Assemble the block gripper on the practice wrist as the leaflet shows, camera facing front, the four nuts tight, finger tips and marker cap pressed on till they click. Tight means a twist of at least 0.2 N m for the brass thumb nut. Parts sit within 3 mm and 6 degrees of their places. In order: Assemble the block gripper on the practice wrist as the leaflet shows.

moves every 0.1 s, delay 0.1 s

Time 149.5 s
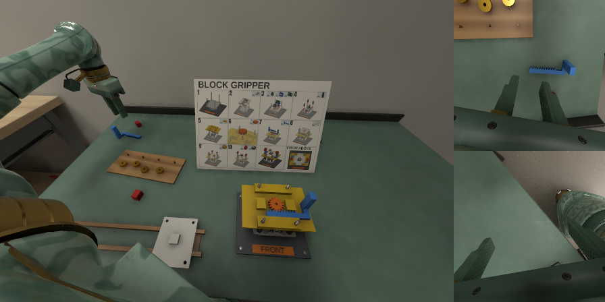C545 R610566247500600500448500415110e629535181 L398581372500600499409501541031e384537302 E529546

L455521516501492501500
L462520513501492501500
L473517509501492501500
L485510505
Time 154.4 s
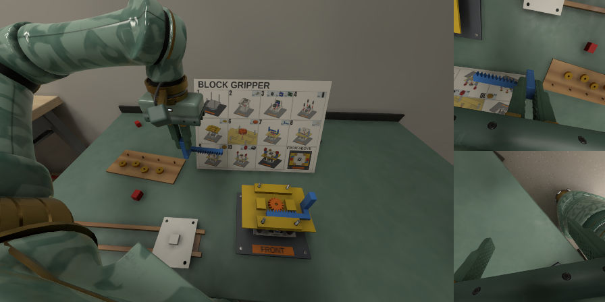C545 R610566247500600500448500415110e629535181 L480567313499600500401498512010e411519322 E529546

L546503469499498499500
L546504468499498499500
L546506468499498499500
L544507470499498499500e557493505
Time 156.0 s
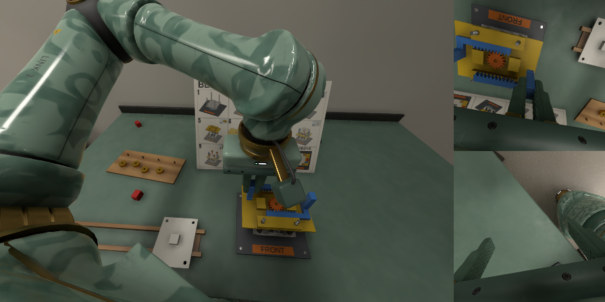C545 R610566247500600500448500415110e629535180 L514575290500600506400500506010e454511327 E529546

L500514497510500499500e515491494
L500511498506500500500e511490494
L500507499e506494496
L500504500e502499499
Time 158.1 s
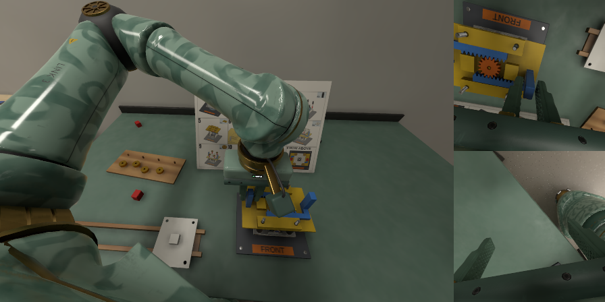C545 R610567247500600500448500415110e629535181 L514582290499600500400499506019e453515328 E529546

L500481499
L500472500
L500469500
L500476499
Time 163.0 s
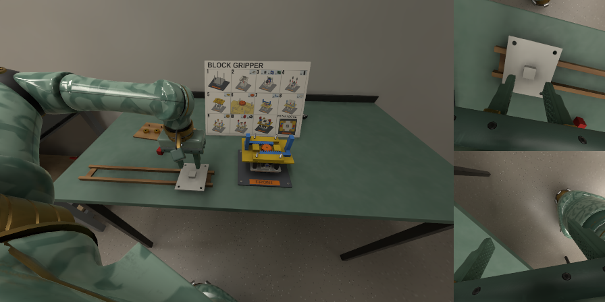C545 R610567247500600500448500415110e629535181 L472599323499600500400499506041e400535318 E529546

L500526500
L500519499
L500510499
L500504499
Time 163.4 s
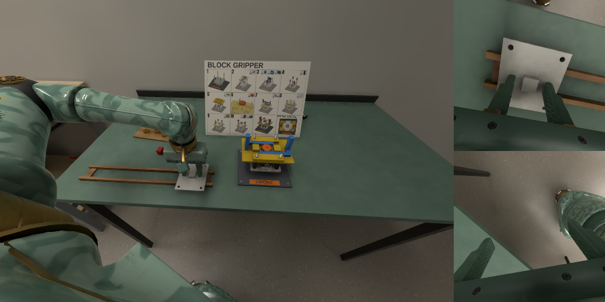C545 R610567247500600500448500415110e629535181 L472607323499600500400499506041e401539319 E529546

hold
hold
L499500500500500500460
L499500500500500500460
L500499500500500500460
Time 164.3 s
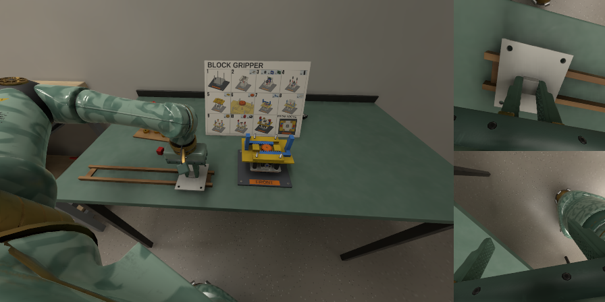C545 R610567247500600500448500415110e629535181 L472607323499600499400499506021e401539319 E529546

L504469500
L509457501
L516451503
L522453505
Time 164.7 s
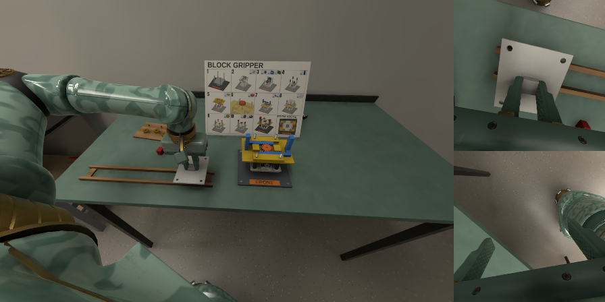C545 R610567247500600500448500415110e629535181 L475593324500600500400500506021e404532320 E529546

L529458507
L535463508
L540469509
L543474510
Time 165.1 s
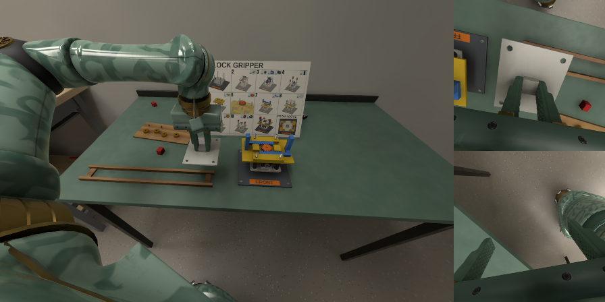C545 R610567247500600500448500415110e629535181 L488576327499600499400499506021e418521325 E529546

L546480510
L548485511
L548491511
L549496512
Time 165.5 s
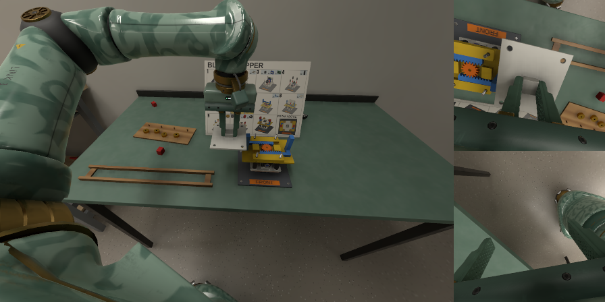C545 R610567247500600500448500415110e629535181 L508568332498600499400498506021e438515328 E529546

L550502512
L548507511
L538510509
L527511507
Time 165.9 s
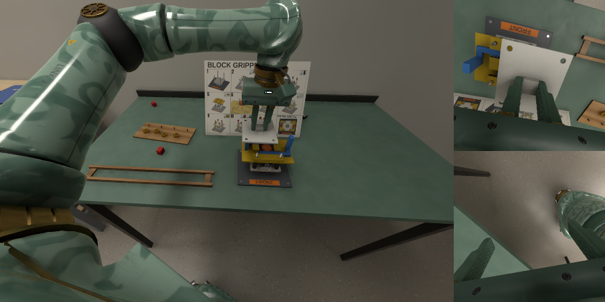C545 R610567247500600500448500415110e628535181 L528569336498600499400498506021e458516328 E529546

L514508504
hold
hold
hold
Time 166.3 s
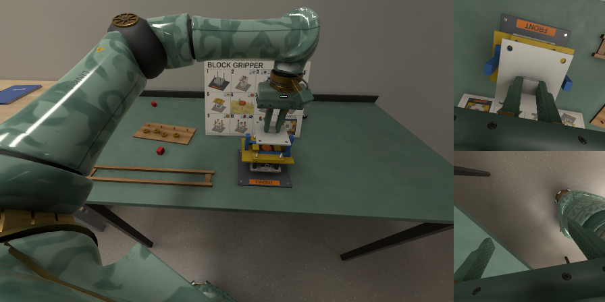C545 R610567247500600500448500415110e628535181 L534572338499600500400499506021e462518328 E529546

hold
hold
L499500500
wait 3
L500504499
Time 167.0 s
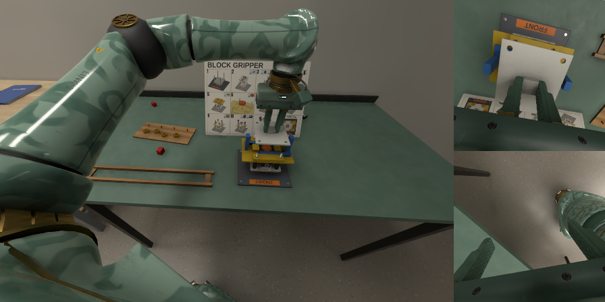C545 R610567247500600500448500415110e629535181 L533572338499600500400499506021e462518328 E529546

L500509499
L499518499
L499523499
L499518499
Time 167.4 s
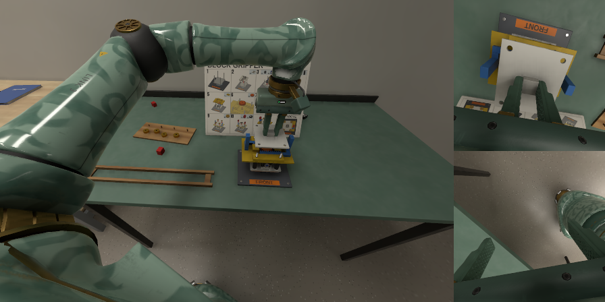C545 R610567247500600500448500415110e629535181 L533576338499600500400499506021e462521329 E529546

L500508500
L500504500
L500505499
L500508499
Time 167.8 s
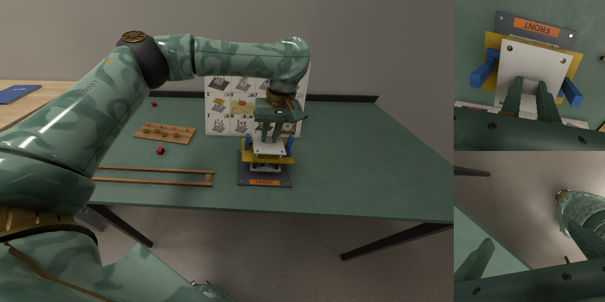C545 R610567247500600500448500415110e629535181 L533582338499600500400499506021e462524330 E529546

L500510500
L499509500
L499508499
hold
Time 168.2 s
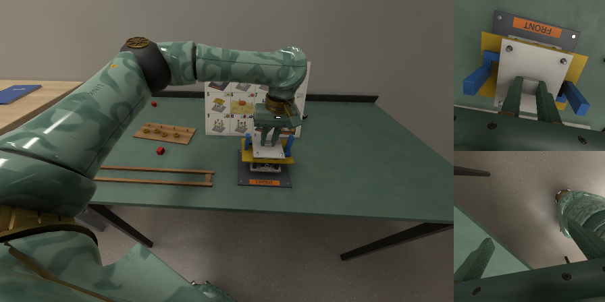C545 R610567247500600500448500415110e629535181 L533586338499600500400499506021e462526330 E529546

L500502499
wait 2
L501501500501499500500
L501500500501498500500
hold
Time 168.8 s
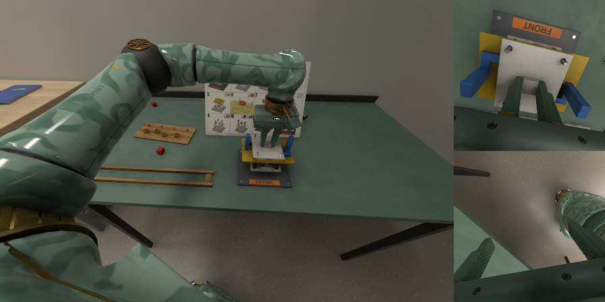C545 R610567247500600500448500415110e629535181 L534587338499600500400499505021e462526330 E529546

L500500500
L500500500500501500500
L499501499
hold
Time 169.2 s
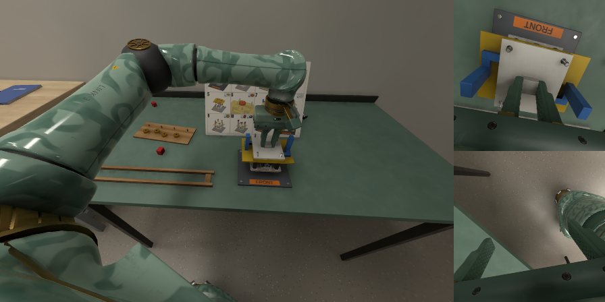C545 R610567247500600500448500415110e629535181 L534587338499600500400499505021e462526330 E529546

hold
hold
L499501500500500500510
hold
hold
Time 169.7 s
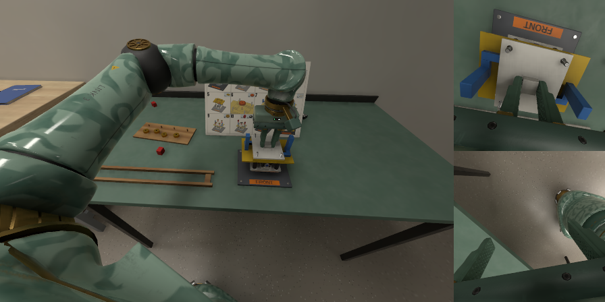C545 R610567247500600500448500415110e629535181 L533587338499600500400499505031e462527330 E529546

hold
L500493499
L500481499
L500472499
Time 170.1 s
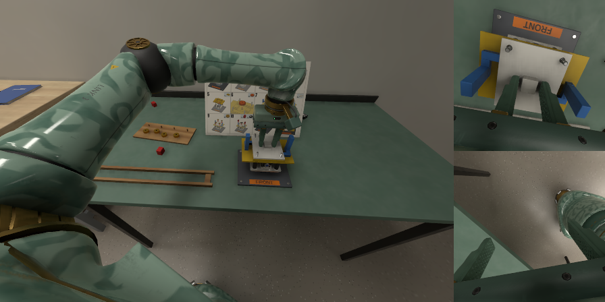C545 R610567247500600500448500415110e629535180 L533584338499600500400499505031e462525330 E529546

L500470499
L490473504500500500508
L472477512500499500500e473492502
L456482518
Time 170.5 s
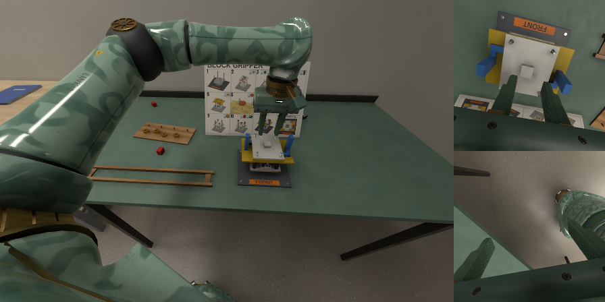C545 R610567247500600500448500415110e628535181 L528572340500600500400499504039e456519329 E529546

L451489520499498500500
L450494520
L450497520500498501500
L449500520500498501500
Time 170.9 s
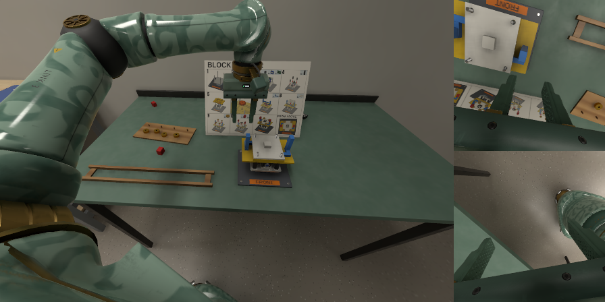C545 R610567247500600500448500415110e629535180 L510569347500600500400500503039e442519330 E529546

L449501520500498501500
L450503521500498500500
L451504521500498500500
L451506520500498501500
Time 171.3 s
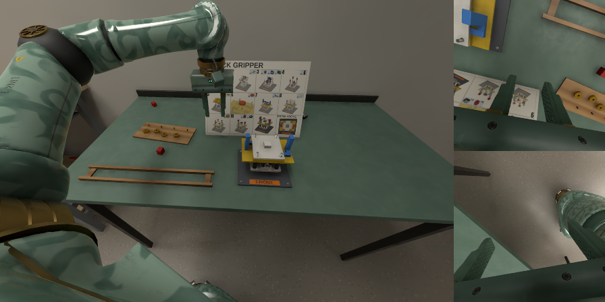C545 R610566247500600500448500415110e629535180 L486570357501600500400500499039e421523327 E529546

L450507520500498501500
L450509520500498501500
L452510520500498501500
L452512519500498500500
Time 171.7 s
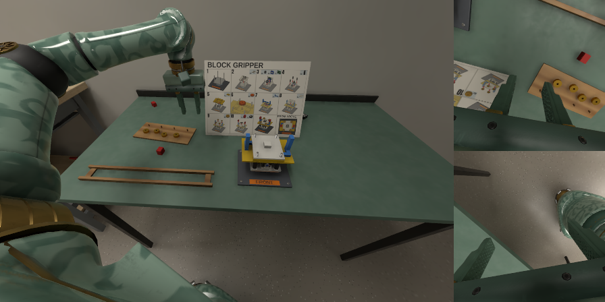C545 R610566247500600500448500415110e629535180 L465574366500600499400500497039e409528322 E529546

L453514519500498500500
L453517519500498500500
L454519519501498501500
L456522518501498501500
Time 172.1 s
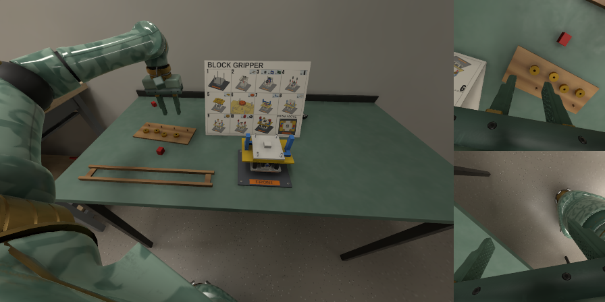C545 R610566247500600500448500415110e629535180 L445581375500600499400500494039e401533318 E529546

L457525518
L459529517500498500500
L462534515
L469534512501498501500
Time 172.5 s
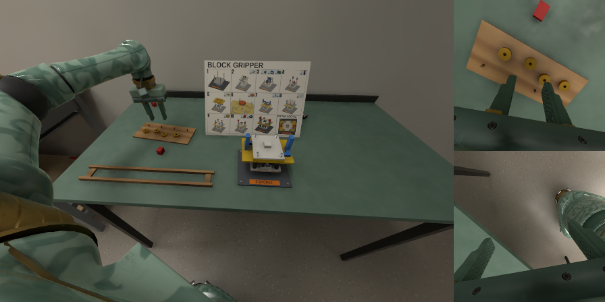C545 R610566247500600500448500415110e629535180 L428594382500600499400500491039e398538316 E529546

L479529509501498501500
L488520506501498500500
hold
L500501500
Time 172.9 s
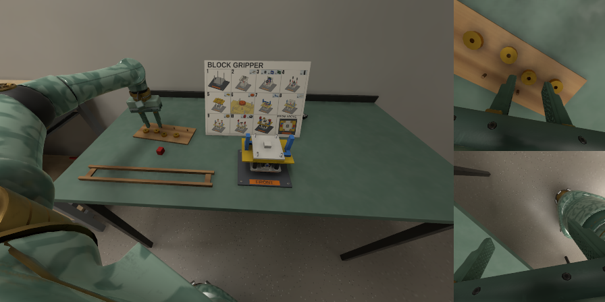C545 R610566247500600500448500415110e629535180 L421603384500600499401500489039e398541316 E529546

hold
L500500500
L500506500
L501516500
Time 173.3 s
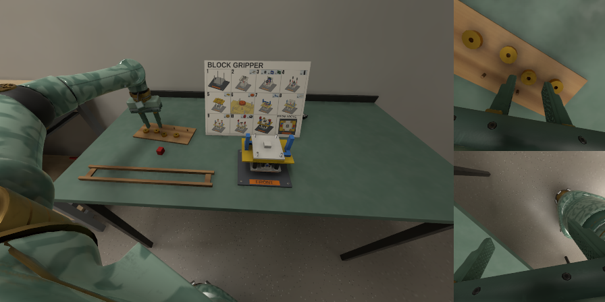C545 R610566247500600500448500415110e629535181 L421604385500600500401500489039e398541316 E529546

L500520499
L500515500
L500507500
hold
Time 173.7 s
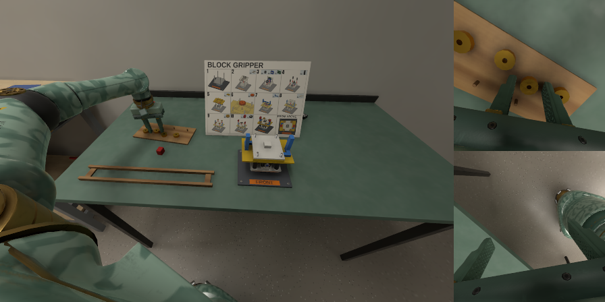C545 R610566247500600500448500415110e629535180 L422610385500600499401500489039e399543317 E529546

hold
L500499499500500500461
hold
hold
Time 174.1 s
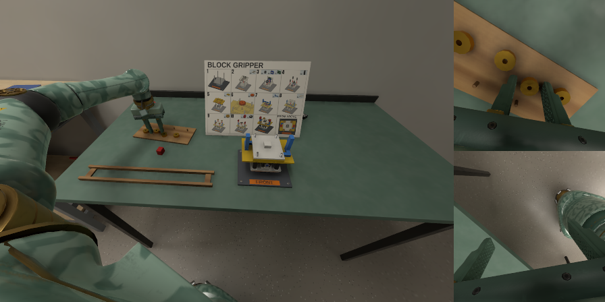C545 R610566247500600500448500415110e629535181 L422610384500600499401500489024e399543317 E529546

hold
hold
L499492500
L501483499
L511471496
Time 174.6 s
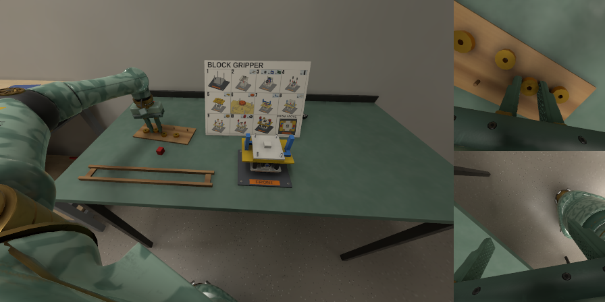C545 R610566247500600500448500415110e629535180 L422607384500600500401500489024e398542316 E529546

L521463493
L531463490
L539468487e506487504
L544475486500501500500e509487506
